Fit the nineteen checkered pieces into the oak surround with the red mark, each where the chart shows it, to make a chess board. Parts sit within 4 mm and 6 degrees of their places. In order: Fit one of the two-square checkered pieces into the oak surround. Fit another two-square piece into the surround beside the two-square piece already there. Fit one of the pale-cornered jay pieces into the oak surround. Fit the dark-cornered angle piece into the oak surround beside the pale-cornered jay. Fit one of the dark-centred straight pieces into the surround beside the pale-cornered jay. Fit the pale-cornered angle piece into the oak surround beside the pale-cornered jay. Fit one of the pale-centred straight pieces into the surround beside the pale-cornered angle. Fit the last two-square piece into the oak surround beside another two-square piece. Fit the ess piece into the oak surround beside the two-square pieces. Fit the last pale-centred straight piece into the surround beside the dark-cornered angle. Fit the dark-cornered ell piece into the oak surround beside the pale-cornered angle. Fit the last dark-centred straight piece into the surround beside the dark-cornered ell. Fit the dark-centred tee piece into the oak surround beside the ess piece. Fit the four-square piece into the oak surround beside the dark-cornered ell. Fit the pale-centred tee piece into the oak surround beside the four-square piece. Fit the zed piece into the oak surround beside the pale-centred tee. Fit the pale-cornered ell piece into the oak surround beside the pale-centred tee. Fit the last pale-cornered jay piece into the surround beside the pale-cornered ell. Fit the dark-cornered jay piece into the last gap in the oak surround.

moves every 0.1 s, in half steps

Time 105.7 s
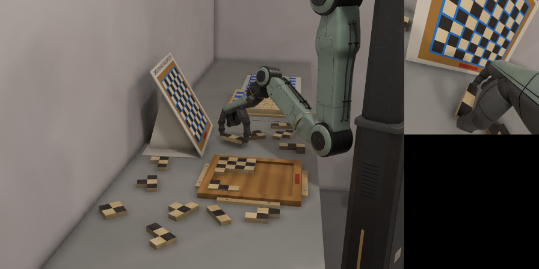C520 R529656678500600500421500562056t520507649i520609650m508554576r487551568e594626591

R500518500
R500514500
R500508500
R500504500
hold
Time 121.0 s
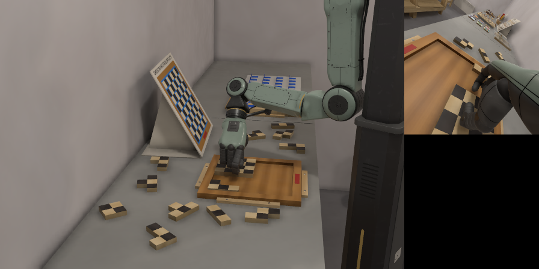C520 R527660606501600496475497403019t523530629i523583631m508553581r487550572e600598591

Rm500500507r500499506
Rt499500500m500501505r500499505
Rr500499503
hold
R500498500m500500501
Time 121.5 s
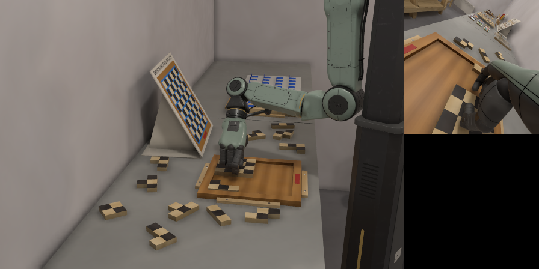C520 R527660606501600496475497403020t522529629i523583631m508553589r487548579e601598591

R500496500
R501488503
R500476507500502500500
R500466526500510500500
R502464549500520500500
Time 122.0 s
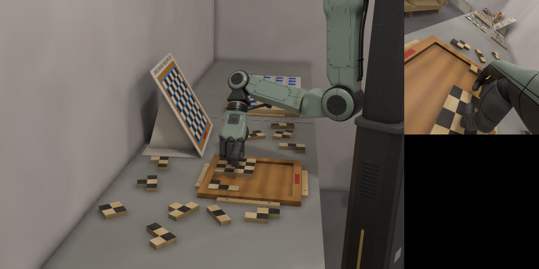C520 R528654610500600496470496405020t522529629i523583631m508553590r487548579e600598591

R503476576500530500500
R503490598500538500500
R504498610501544498500
R505502613501546498500
R504500615503546499500
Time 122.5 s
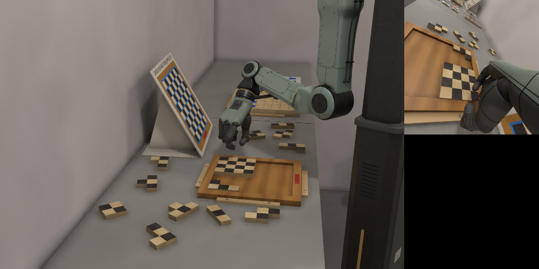C520 R529651638498600495436495423020t522529629i523583631m508553590r487548579e593599595

R504500615503546499500
R504500615504546498500
R504500615504546498500
R503500616503546499500
R505500618503546499500
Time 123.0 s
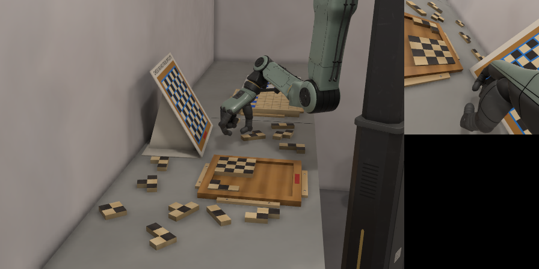C520 R530651670497600496409496458020t522529629i523583631m508553590r487548579e587599607

R504500615503546499500
R504500615503546499500
R504500615506546499500
R504500615506546499500
R503500616503546499500
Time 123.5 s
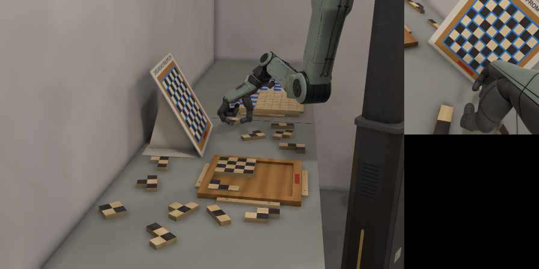C520 R531651702497600498400497501020t522529629i523583631m508553590r487548579e584596622

R503500616503546499500
R504500615503546499500
R503502612503546499500
R502508604504542501500
R502518592506538499500
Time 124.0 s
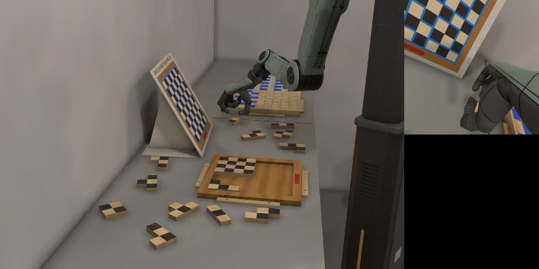C520 R532653732496600500409497541020t522529629i523583631m508553590r487548579e582591639

R501524565504528498500
R498522539503516499500
R498512518504508501500
hold
hold
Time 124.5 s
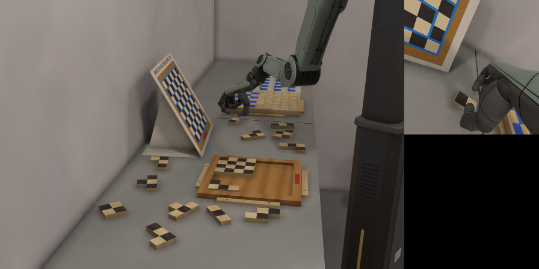C520 R532656739497600502414496551020t522529629i523583631m508553590r487548579e580588644

hold
R500512500
R498522499
R498524499
R500520500t500502500i500498500
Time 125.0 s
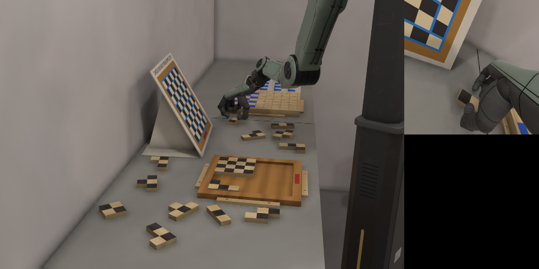C520 R532661739497600502414496551020t522529629i523583631m508553590r487548579e580588645

R500514500t500502499i500497499m500500499
R500508500t500505498i500494498m500500497r500500498
R500504500t500500499i500499500m500499500r500500501
Rt500502499i500497499m500500499r500500499
Rt500499501i500502501m500500502r500500501
Rt500501501i500497500
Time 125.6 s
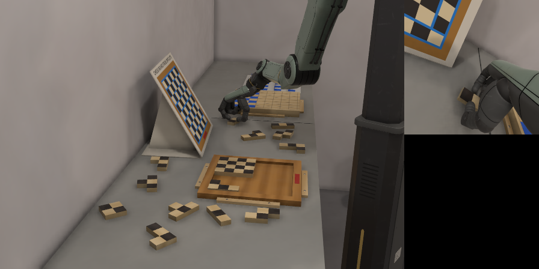C520 R532663739497600502414496551014t522533628i523579630m508552588r487548579e580587645

Rt500504501i500496501
hold
Rt500504500i501495500
Rt501504498i501495497m500500499r500500499
Rt501510495i502490494m500499496r500500497
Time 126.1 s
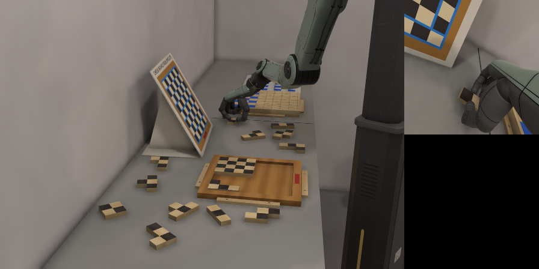C520 R532662739497600502414496551012t522534630i523577632m508552590r487548579e580587645

Rt502515493i503486492r500500496
Rm500500496
Ri502485493m500500496r500500497
Ri502485493m500500496r500500497
R500498500m500500496r500500497
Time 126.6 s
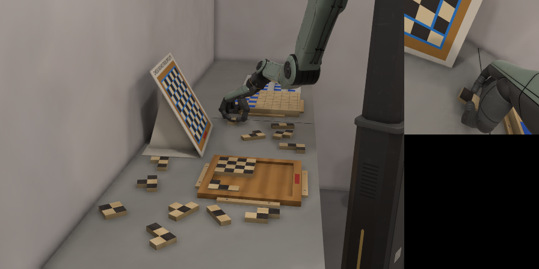C520 R532662739497600502414496551011t523534629i524577631m508552582r487548573e580587645

R500492500t501516493m500500496r500501497
R500484500m500500496r500501497
R500478500
R500478500m500501498r500501497
R500482500
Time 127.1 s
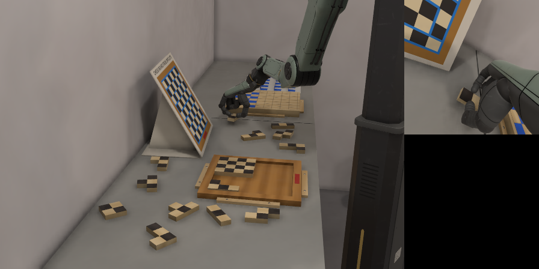C520 R532658739497600502414496551012t522534629i524576631m508553577r487550569e580588644

R500488500
Rm500501499r499502499
hold
hold
R495490485500502500500
R491480470500508500500
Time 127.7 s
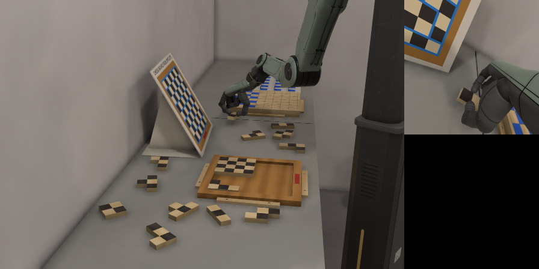C520 R532656738497600502414496551012t522534629i524576631m508554576r486552567e580589642

R484476444500514500500
R478478424498520499500
R472488403498526499500
R467496390500530500500
R467500383500532500500
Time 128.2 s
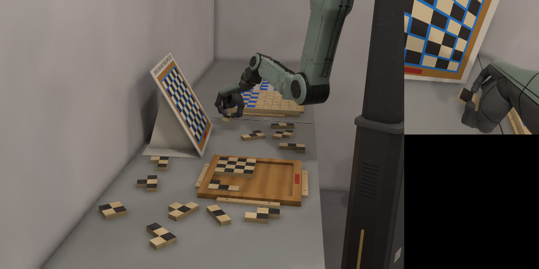C520 R525651716498600502427497568012t522534629i524576631m508554576r486552567e583597617

R467500383498532499500
R468502388498530499500
R468502395500528500500
R471502402499526502500
R473502406497526501500
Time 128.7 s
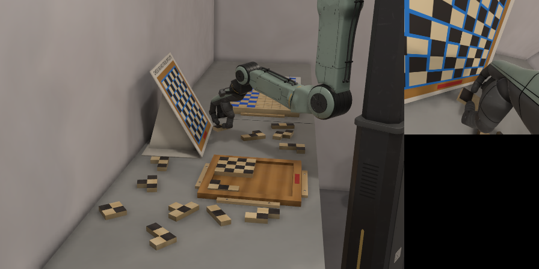C520 R517651686499600503450497586012t522534629i524576631m508554576r486552567e593599595

R474502409497524501500
R473500413497524501500
R475500414497524501500
R475502414498524499500
R473502413498524499500
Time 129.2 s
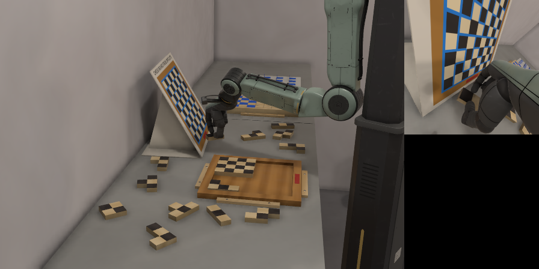C520 R511651664499600503469497595012t522534629i524576631m508554576r486552567e600599593

R475502414496522499500
R473502413496524499500
R471502409496524499500
R470502407496524499500t503516492
R470502399496528499500
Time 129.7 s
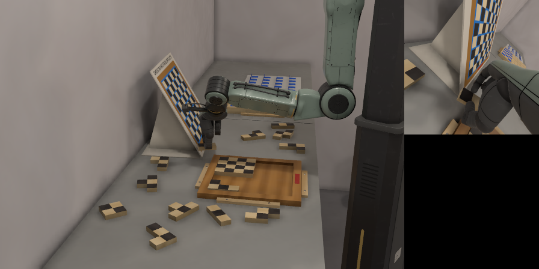C520 R503651637499600503495497600012t522534629i524576631m508554576r486552567e595599598

R467502393494530498500
R468504395494528498500
R471506405495526497500
R479510429495520497500
R486512455497512498500
